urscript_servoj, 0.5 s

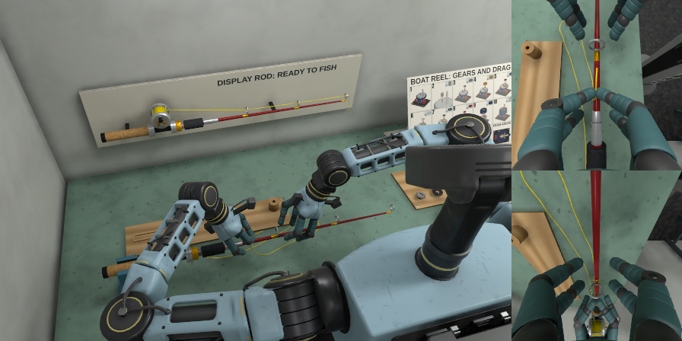R joints 100 12 -104 101 99 -52 -95, 392 120 119, 0 42 -91, -100 0 0, 35, tips 18 -26 131, 19 26 131, -19 26 131, -19 -26 131. L joints 34 79 -37 120 104 -77 34, 392 244 115, 0 -47 -88, -100 1 0, 0, tips 18 5 130, 19 -8 129, -19 -27 131, -19 27 131. Torso joints 715. Base. Camera -238 387 995, 69 -19 -70, -26 -97 0
servoj([1.7430, 0.2163, -1.8080, 1.7547, 1.7353, -0.9145, -1.6542]) # right
rq_move(174) # right
set_thumb([0.018, -0.026, 0.131]) # right
set_index([0.019, 0.026, 0.131]) # right
set_middle([-0.019, 0.026, 0.131]) # right
set_ring([-0.019, -0.026, 0.131]) # right
servoj([0.6017, 1.3822, -0.6428, 2.0942, 1.8189, -1.3356, 0.5859]) # left
rq_move(255) # left
set_thumb([0.018, 0.005, 0.130]) # left
set_index([0.019, -0.008, 0.129]) # left
set_middle([-0.019, -0.027, 0.131]) # left
set_ring([-0.019, 0.027, 0.131]) # left
set_torso([0.715])
set_base([0.000, 0.000, 0.0000])

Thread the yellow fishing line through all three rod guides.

servoj([1.7421, 0.2201, -1.8080, 1.7560, 1.7352, -0.9150, -1.6568]) # right
rq_move(175) # right
set_index([0.019, 0.025, 0.131]) # right
servoj([0.6177, 1.3549, -0.6498, 2.1085, 1.7825, -1.3564, 0.6267]) # left
set_thumb([0.018, 0.002, 0.128]) # left
set_index([0.019, 0.000, 0.125]) # left
set_base([0.000, 0.000, -0.0003])
